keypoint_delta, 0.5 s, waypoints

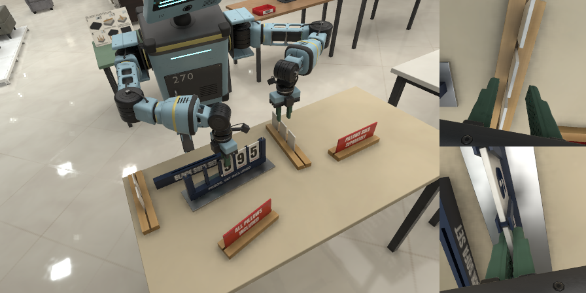R -57 705 689, 0 100 0, 50 0 -86, 4. L 191 678 900, 0 100 -1, 96 0 30, 34. Base. Camera 811, -8 67 74, 99 12 0

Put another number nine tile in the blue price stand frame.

R500501500488500521512500479 L500500501 B500500500
